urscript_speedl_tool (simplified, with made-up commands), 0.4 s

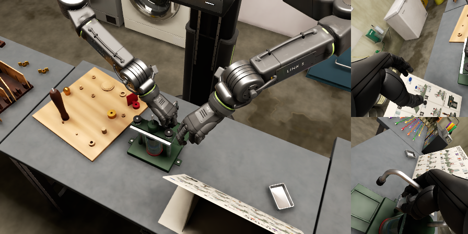R -10 823 586, 3 100 1, 84 -2 -55, 11, tips 10 26 103, 20 47 105, 3 53 105, -9 36 47, -18 35 43. L 61 663 427, 0 100 0, 92 0 39, 50, tips 12 -8 104, 20 -70 106, 5 -71 105, -8 -34 56, -18 -33 50. Base. Camera 985, 2 81 59, 100 -2 0

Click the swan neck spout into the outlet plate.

right: speedl(in_tool([0.001, 0.004, -0.025, 0.00, 0.00, 0.00]), a=5)
right: rq_move(255)
right: set_thumb([0.000, 0.000, 0.000])
right: set_index([0.000, 0.000, 0.000])
right: set_middle([0.000, 0.000, 0.000])
right: set_ring([0.000, 0.000, 0.000])
right: set_little([0.000, 0.000, 0.000])
left: speedl(in_tool([-0.002, -0.001, 0.001, 0.00, 0.00, 0.00]), a=5)
left: rq_move(98)
left: set_thumb([0.000, 0.000, 0.000])
left: set_index([0.000, 0.000, 0.000])
left: set_middle([0.000, 0.000, 0.000])
left: set_ring([0.000, 0.000, 0.000])
left: set_little([0.000, 0.000, 0.000])
set_base([0.000, 0.000, 0.000])
